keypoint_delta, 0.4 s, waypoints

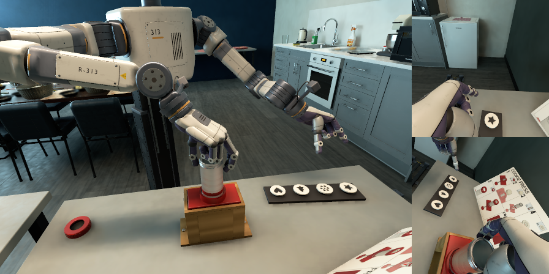R -4 288 425, -1 100 0, 97 1 -25, 61, tips 15 9 124, 24 84 125, 6 85 125, -10 41 65, -22 39 58. L 366 341 570, 26 80 -54, -90 0 -44, 72, tips 15 12 123, 15 -106 124, 6 -43 74, -10 -40 66, -21 -39 60. Base. Camera 509, -3 46 89, 100 6 0

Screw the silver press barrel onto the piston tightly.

R500499499499500452505500546t500500500i500500500m500500500r500499500l501500501 L500500500504500501496500498t500500500i500500500m500500500r500500500l501500500 B500500500
